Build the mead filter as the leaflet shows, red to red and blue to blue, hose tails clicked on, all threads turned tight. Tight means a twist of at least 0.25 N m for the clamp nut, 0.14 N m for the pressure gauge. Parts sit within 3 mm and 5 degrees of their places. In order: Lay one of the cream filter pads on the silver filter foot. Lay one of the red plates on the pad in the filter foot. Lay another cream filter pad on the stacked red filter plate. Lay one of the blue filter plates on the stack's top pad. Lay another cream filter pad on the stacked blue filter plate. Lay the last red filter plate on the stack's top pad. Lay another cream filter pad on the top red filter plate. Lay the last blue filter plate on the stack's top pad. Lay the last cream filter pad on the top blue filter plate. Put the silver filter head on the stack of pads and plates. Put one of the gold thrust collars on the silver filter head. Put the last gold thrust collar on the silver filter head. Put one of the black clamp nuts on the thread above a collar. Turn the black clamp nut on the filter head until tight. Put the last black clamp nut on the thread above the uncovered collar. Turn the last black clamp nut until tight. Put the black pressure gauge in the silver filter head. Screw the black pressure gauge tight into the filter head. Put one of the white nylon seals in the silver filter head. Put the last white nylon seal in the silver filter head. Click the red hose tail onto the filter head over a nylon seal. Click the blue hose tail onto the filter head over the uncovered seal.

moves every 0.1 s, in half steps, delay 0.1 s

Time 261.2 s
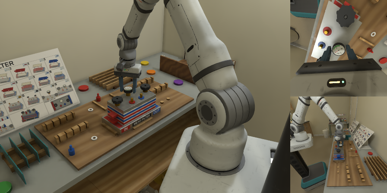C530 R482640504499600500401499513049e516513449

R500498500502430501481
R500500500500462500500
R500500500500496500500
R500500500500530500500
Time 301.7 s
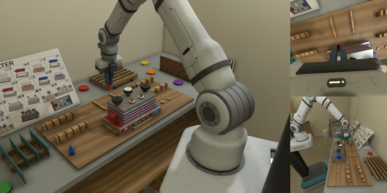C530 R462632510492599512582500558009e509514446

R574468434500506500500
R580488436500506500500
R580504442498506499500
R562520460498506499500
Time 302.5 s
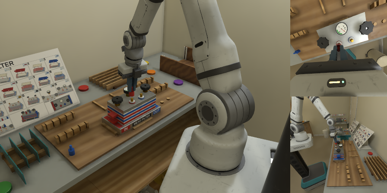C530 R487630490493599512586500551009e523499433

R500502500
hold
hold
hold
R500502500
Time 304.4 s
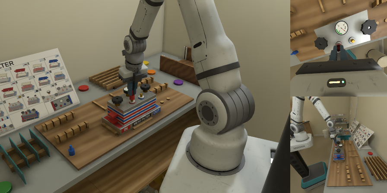C530 R487634490493599512586500551009e522501435

R501516498
R500518500
R500516500
R500516500
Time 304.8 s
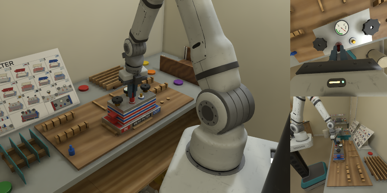C530 R487637490493599512586500551009e521502437

R500524500
R500526500
R501526498
hold
hold
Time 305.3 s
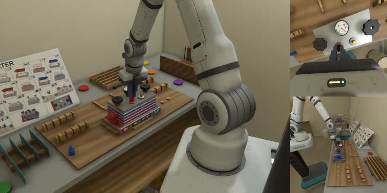C530 R487637490492599513586500551009e520503437

R501524498
R501518498
R501510498
R501502498
R501498498
R501494498
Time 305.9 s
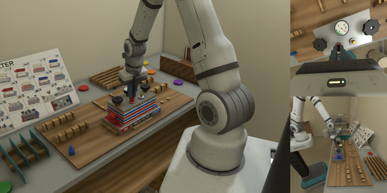C530 R487637490493599512586500551009e521502437

hold
hold
R501496498
R501498498500500500513
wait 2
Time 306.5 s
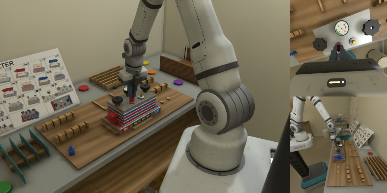C530 R487637490493599512586500551013e521502437

R500500500
hold
hold
R500494500
R500484500
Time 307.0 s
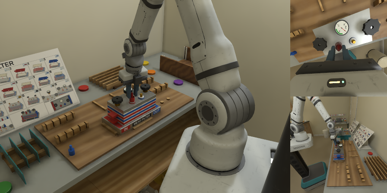C530 R487637489493599512586500551022e521502437

R495470496500496500500
R487462489501490498500
R472470477501478498500
R461482468499470497500
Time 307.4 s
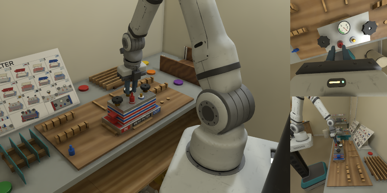C530 R485630488493599512583499556022e522500433

R457494462498464495500
R457498462500462496503
R457504462500462496500
R458508463498464495500
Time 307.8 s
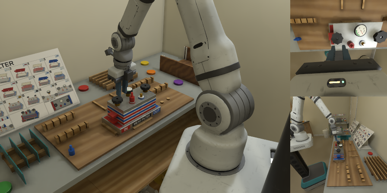C530 R476629480493599510565497576024e519499429

R458512463497464497500
R457512462497464497500
R457514462499462497500
R458518463500462496500
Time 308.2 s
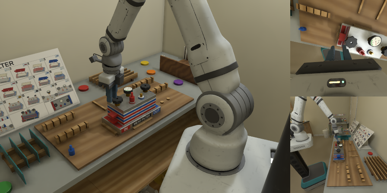C530 R467632472494600506541497591025e513500427

R460520464498464495500
R458520463497464497500
R458520463499462497500
R460522464499462497500
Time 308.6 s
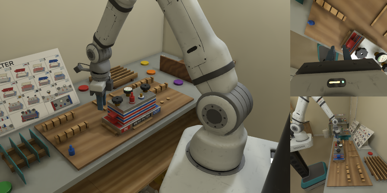C530 R457636464496600504514497599025e506503426

R460524464499462497500
R458526463497464497500
R458524463497464497500
R460524464499462497500
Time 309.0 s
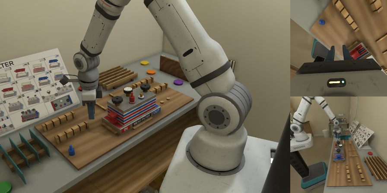C530 R449641456498600502486498599025e498507424

R461524462499462497500
R458524463498464499500
R458526463498464499500
R460524464500462500500
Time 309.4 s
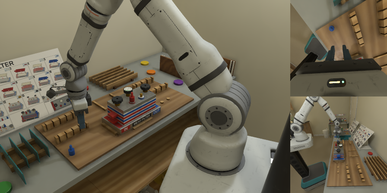C530 R440647448499600500459499591025e490512422

R463524462500464500500
R464522465500466500500
R473526475500474500500
R482526485500484500500
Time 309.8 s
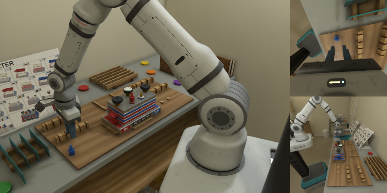C530 R432652440500600501437500577025e483517418

R492520493
R499510497500498500500
R500504500
R500500500
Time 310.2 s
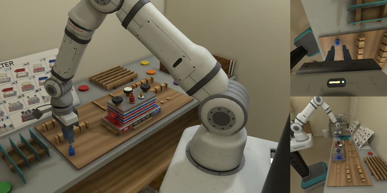C530 R430656439500600501433500574025e480521418

hold
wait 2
R501504498
R503512497
R504524495498500499500
